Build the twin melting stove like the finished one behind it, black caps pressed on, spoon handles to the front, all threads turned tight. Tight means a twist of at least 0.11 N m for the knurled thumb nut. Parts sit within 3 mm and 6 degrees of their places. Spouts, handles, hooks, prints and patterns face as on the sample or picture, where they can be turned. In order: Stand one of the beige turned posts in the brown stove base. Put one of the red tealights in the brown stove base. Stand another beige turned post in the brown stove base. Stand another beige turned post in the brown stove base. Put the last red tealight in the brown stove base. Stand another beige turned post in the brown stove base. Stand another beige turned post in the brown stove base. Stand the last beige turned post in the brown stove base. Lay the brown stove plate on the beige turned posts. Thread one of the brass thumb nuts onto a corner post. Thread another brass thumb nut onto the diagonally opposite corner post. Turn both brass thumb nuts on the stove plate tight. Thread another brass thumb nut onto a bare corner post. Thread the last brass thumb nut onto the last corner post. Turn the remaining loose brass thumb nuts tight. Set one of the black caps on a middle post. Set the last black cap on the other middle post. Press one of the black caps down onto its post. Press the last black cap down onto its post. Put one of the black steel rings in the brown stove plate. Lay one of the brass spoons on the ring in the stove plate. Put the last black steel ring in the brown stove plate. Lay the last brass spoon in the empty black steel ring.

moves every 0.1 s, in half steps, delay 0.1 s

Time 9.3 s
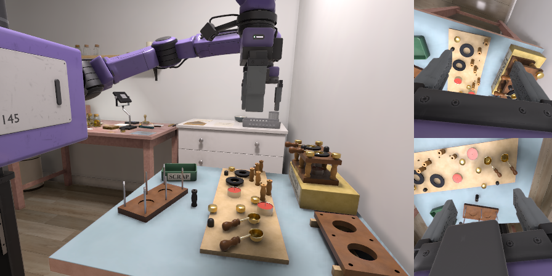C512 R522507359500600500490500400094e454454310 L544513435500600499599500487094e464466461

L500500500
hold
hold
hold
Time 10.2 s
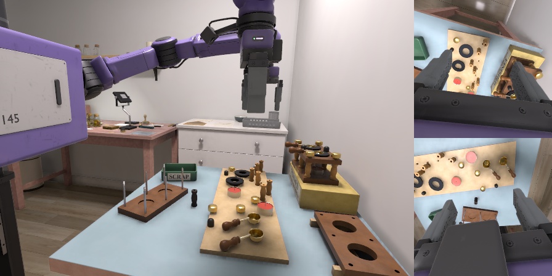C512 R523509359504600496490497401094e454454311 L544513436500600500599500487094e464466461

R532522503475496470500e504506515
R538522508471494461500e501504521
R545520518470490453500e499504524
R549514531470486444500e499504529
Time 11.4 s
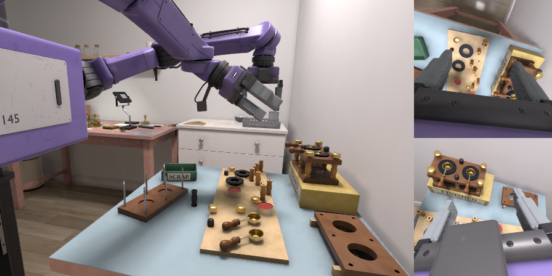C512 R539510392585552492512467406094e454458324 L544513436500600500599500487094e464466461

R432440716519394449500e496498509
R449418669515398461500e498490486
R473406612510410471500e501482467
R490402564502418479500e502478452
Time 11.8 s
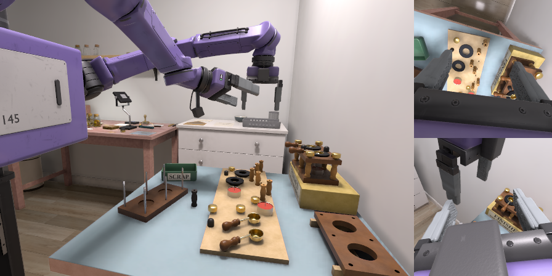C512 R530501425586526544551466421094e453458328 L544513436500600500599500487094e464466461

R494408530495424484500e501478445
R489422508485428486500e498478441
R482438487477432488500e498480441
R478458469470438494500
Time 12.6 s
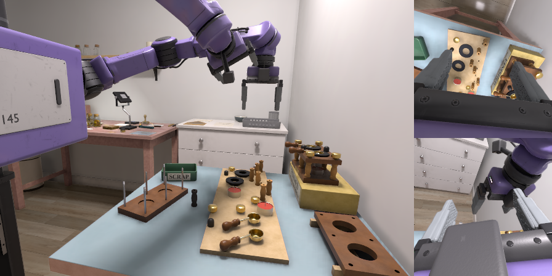C512 R523484425538536585586452482094e452451313 L544513435500600500599500487094e464466461

R454572463452474543500e513522509
R457578456448484546500e515524519
R464578446444492544500e513526522
R472574435442498540500e512524524
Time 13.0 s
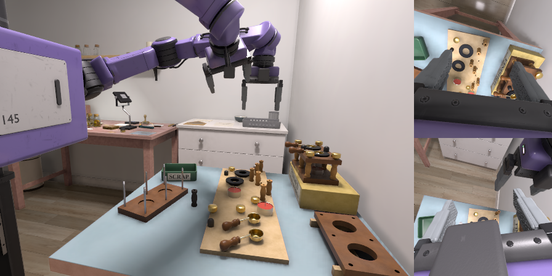C512 R517494420517560578595468504094e453454313 L544513436500600500599500487094e464466461

R482566424440506535500e512524524
R492560418441510529500e512524521
R499552412442516522500e510522521
R505542411444518519500e508520520
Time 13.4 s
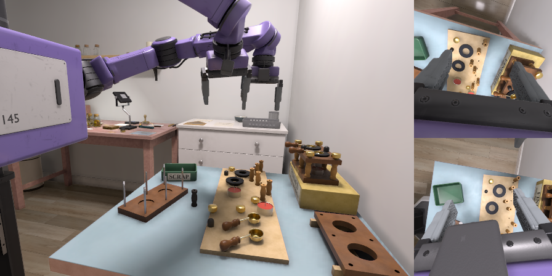C512 R513505409503583555599490510094e455458316 L544513436500600500599500487094e464466461

R508534412448520514500e506518519
R511526416450520511500e506518519
R512520423456518507500e505516516
R514512428460518504500e504514515
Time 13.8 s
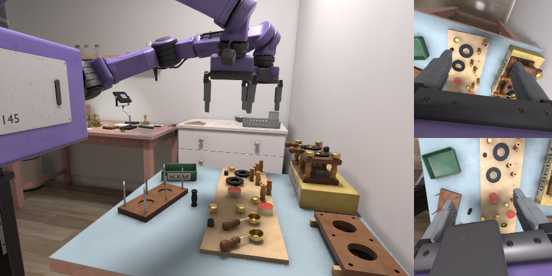C512 R514511396499596529600500501094e457461319 L544513436500600500599500487094e464466461

R514508437465516503500e502512514
R511504447470514501500e504512511
R511502456476512499500e503510508
R508500466481508497500e502506505
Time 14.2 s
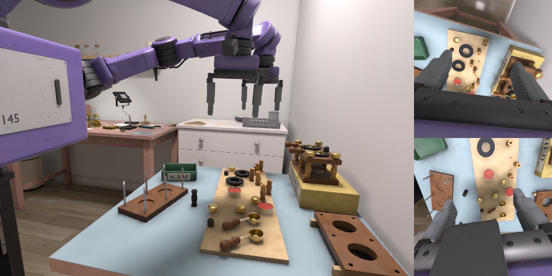C512 R516513385499600509600502491094e457463321 L544513436500600500599500487094e464466461

R505500478487506498500
R502500487
hold
hold
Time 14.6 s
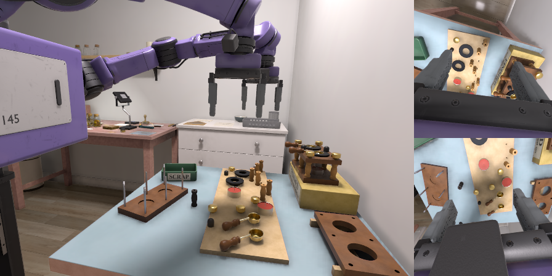C512 R517513381500600501599500487094e457463322 L544513436500600500599500487094e464466461

hold
L494518481500500500460
L486540462502500501460
L479566436502500501460
L473584419502500501471
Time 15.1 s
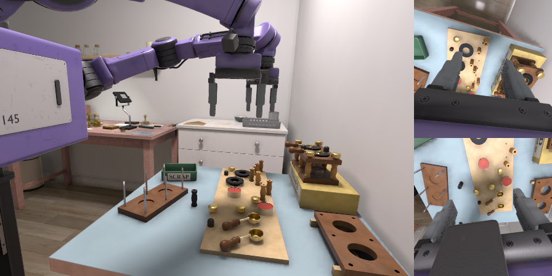C512 R517513380500600500599500487094e457463322 L543515434500600500599500487054e464466461

L470594409
L467600405e516524490
L467602410
L470604418
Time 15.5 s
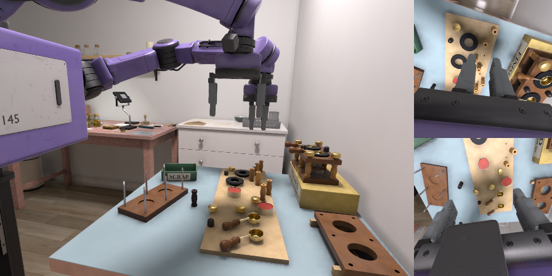C512 R517513380500600500599500487094e457463322 L539529420500600501599500487025e466468460

L479594440
L488578462
L494548481
hold
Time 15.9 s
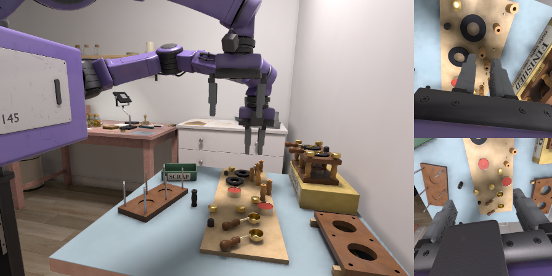C512 R517513380500600500599500487094e457463321 L535543410500600501599500487025e469473457

hold
hold
L500500500
hold
L500512500
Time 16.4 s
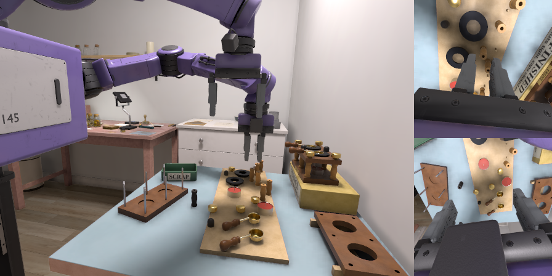C512 R517513380500600500599500487094e457463321 L535548408500600501599500487025e469474457

L500532500
L500548500
L500554500e507530499
L500542500
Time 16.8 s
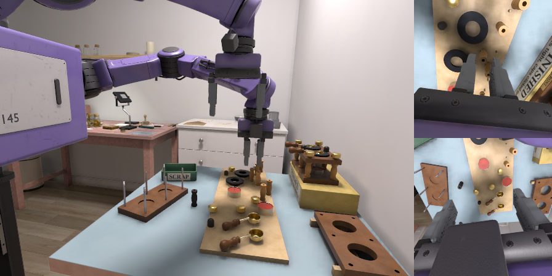C512 R517513380500600500599500487094e457463321 L535552408500600501599500487025e470475457

L500526500
hold
hold
L500500500500500500482
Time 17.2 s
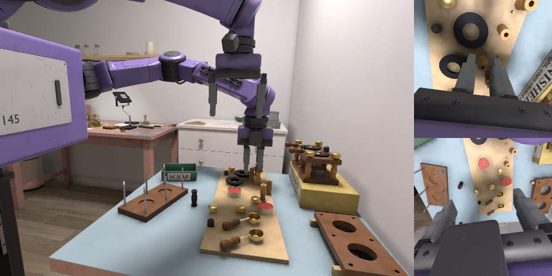C512 R517513380500600500599500487094e457463322 L535557409500600501599500487025e470479457

hold
hold
hold
R505510494500500500460 L500488500
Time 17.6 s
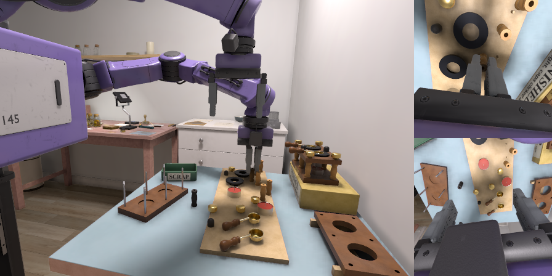C512 R517513380500600500599500487094e457463322 L535557409500600501599500487013e470479457

R515528483500500500460 L500470500
R531554469500500500460 L496438498500504500500
R545576455500500500484 L491404496500514500500
R554592446 L469388487499524502500
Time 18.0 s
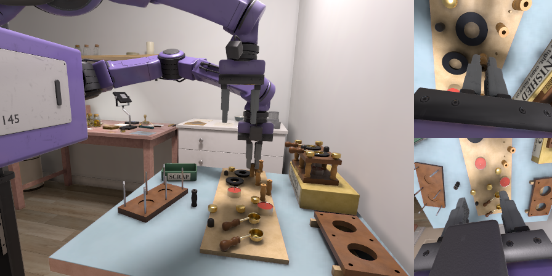C512 R520518378500600500599500487045e458465321 L535551409500600500599500486012e470477457

R558600442 L437396475499530502500e470450529
R556604443 L403424462499534502500e465456538
R551606447498500499500 L377456452500538500500e465470543
R541600458 L363480447502540501500e468474538
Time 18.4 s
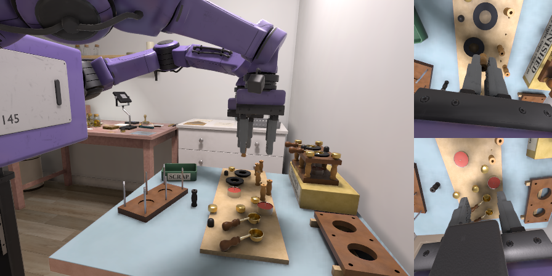C512 R528531370500600500599500487045e462473318 L528537405500600500596500473012e466469461

R528584471 L358494444501542503500e474482529
R516560486 L356500443501540503500e480486521
R507534495 L358502444499536502500
L369502450499530502500
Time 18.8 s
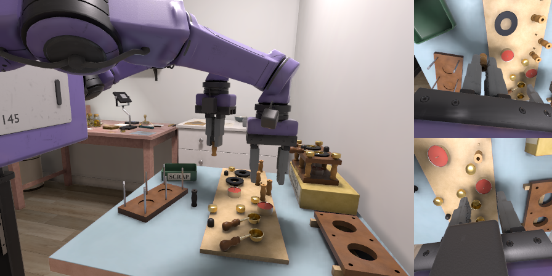C512 R534547364500600500599500487045e464482319 L504535396500600501587500451012e461465466

L391500459499524502500
L422500472499516502500
L457500483
hold
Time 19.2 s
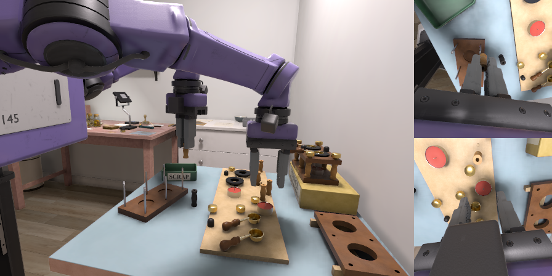C512 R534548364500600500599500487045e464483319 L488535390500600500580500441012e459463467

hold
hold
R498520499 L498520499
R498540499 L500538500
R499560497 L500548500
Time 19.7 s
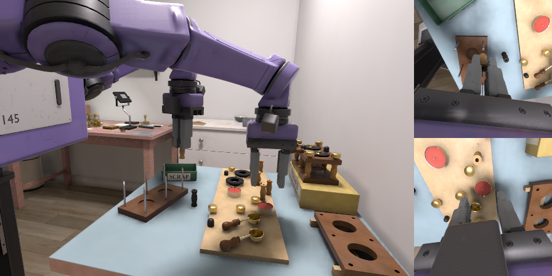C512 R534548364500600500599500487045e464483319 L486535389500600500580500440012e459462467

R501564498 L503550499e515524496
R502554501 L501568498e521534495
R500540500 L498592499e526546493
R500528500 L498590499e522540491
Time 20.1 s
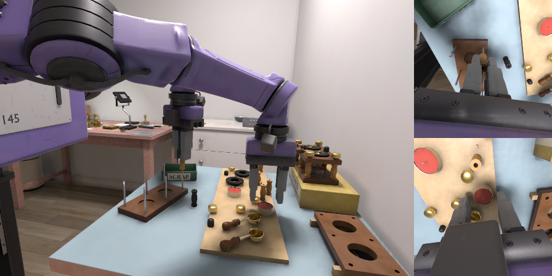C512 R534557364500600500599500487045e464488320 L486543389500600500580500440012e461466466

R500524500 L499570502e517534493
L500536500
hold
hold
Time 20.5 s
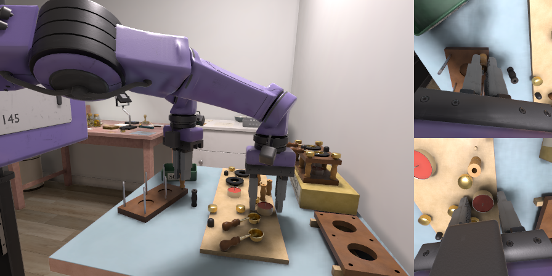C512 R534562364500600500599500487045e464490320 L486555389500600500580500439012e464471465

R500500500500500500486 L500500500500500500513
hold
hold
R500500500500500500497
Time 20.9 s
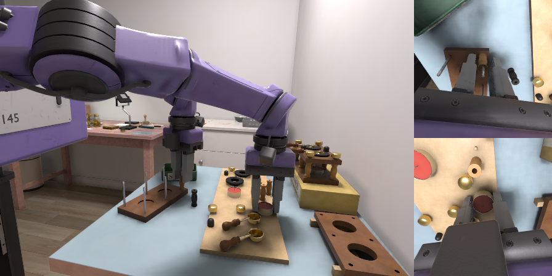C512 R534562364500600499599500487033e464490320 L486556389500600500580500439025e465472465

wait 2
R500494500 L500498500
R500460500e500484491 L500482500
R496422500 L500460500
R475394492500502500500 L500432500
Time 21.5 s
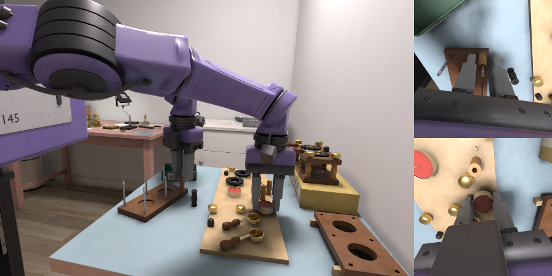C512 R534559364500600499599500487032e464490320 L486555389500600500580500439025e464472465

R445392484500506500500 L504414502
R411418473500508500500 L532414507
R382452463502510501500e473402379 L569426514e493482501
R363480460501510503500e464416379 L605450523e506502492
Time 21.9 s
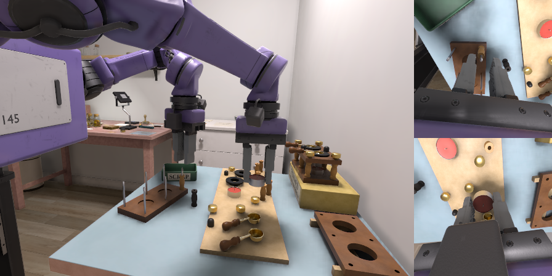C512 R526544362501600499599499484032e463476310 L488542390500600500580500440025e461466466

R355496463501510503500e460430393 L627474528e517516484
R352500479501512503500e457438420 L636492532e526524475
R350500496499512502500e460442446 L640498532e530526466
R351500519499512502500e465448476 L641502535e532528458
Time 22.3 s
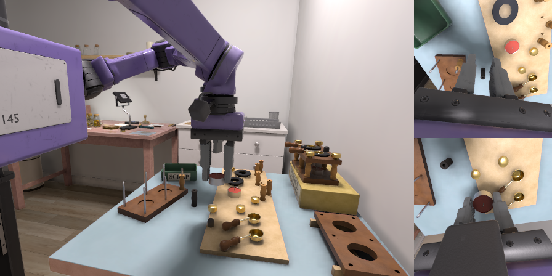C512 R507542357501600500598499479032e457463293 L505538393499600500580501439025e463467464

R357500540501510503500e472452502 L639506534e536530451
R361502553500510504500e478456522 L633522533e538540447
R370502558500510504500e483460534 L620540529
R389502552 L586556521
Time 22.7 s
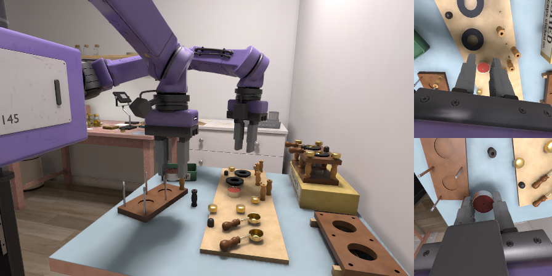C512 R481542363501600500596499473032e452455291 L529539399499600500580501439025e468472457

R413502539499506502500 L550560512
R445502524 L522546505
R471502512
hold
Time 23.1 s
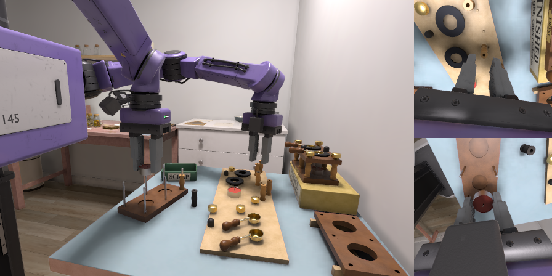C512 R468542369500600499595499470032e450450296 L538547401499600500580501439025e472478452

R497500501
hold
hold
R497520501 L500512500
R497542501 L500526500
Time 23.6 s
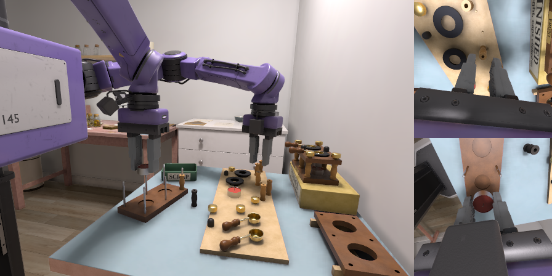C512 R468542369500600500595500470032e450450297 L538548401499600500580500439025e472479452

R498580499e527534518 L500540500
R500602500e535546524 L500544500
R500594500 L500538500
R500568500 L500530500
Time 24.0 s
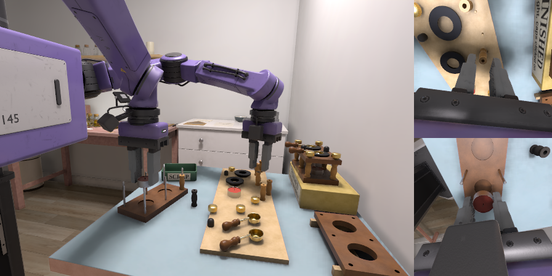C512 R467550369500600499595500470032e453454299 L538552401500600500580500439025e473481451

R500538500 L498524499
R498522499 L498520499
L498514499
hold
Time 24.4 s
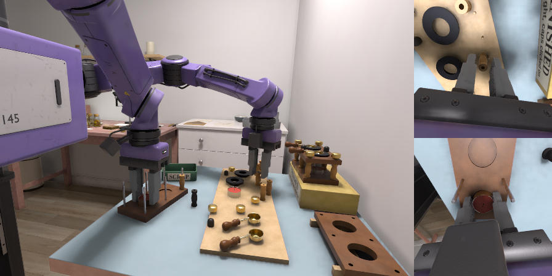C512 R467561369500600499595500470032e456458302 L538557401499600500580500439025e473483451

R500502500
R500502500500500500513 L500502500500502500482
hold
hold
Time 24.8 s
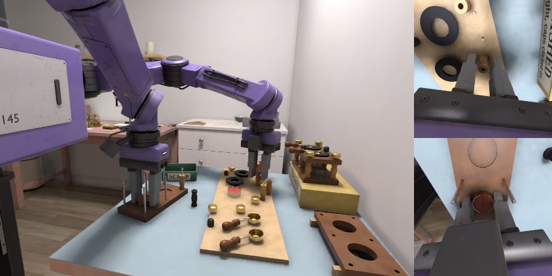C512 R467562369500600500595500470045e456458302 L538558401500600500580500439014e473483451

hold
R500496500 L500496500
R500476500 L500474500
R500450500 L498446499
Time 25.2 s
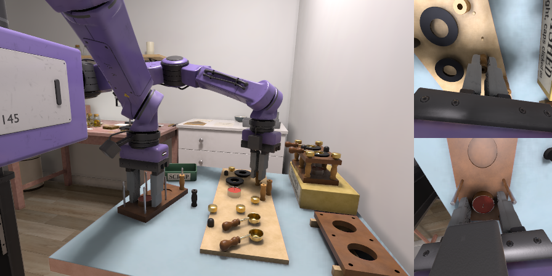C512 R467562369500600500595500470045e456458302 L538558401500600500579500439013e473483451

R500418500e476464472 L491410496500496500500e489460508
R501396494e468460461 L479386489500494500500e485448512
R514396471500494500500 L447392476500492500500e478442522
R531410442500486500500 L414416461502492501500e473442527
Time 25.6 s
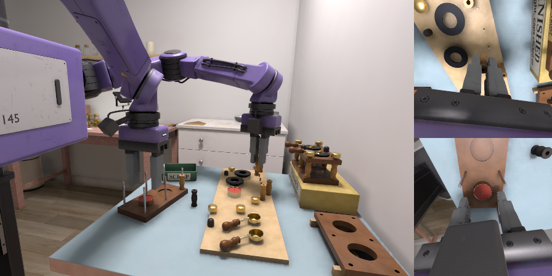C512 R468549369500600500595500470045e453453299 L536545400500600500580500440013e472478452

R548442412500480500500 L386450447502490501500e471448530
R561468392500476500500 L370476439502490501500
R565488383500476500500 L362494435501488503500
R565498385500478500500 L360500436501488503500
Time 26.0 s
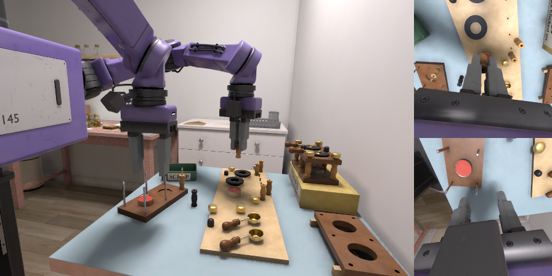C512 R475540356500600500598500480045e448452285 L519536392501600501583500444013e468469457

R554502402499482502500 L359502438499488502500e484466501
R543502423499488502500 L359502438499490502500e486466493
R526502453498492499500 L361502439499490502500e489468486
R513500478498496499500 L366502442499492502500e492466476
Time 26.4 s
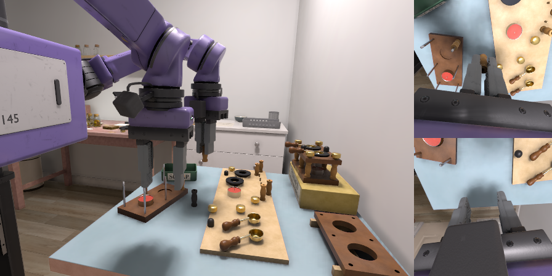C512 R483540342500600501599501489045e445456272 L500536384501600501586500449013e465463457

L386500450499492502500e494470472
L410502461e497478474
R500500500 L443502476
L471502487
